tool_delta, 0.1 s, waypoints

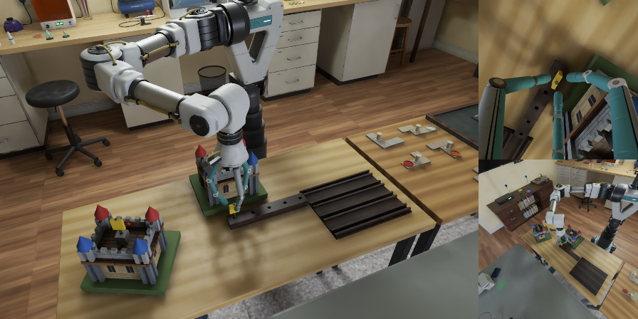R -38 640 640, 0 100 -2, -35 2 94, 29, tips 0 -21 200, 19 11 199, -18 10 200. Base. Camera 720, -2 61 79, 100 4 0

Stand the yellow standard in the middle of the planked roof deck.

R500500510500500500495t500503499i496498500m504498499 B500499500
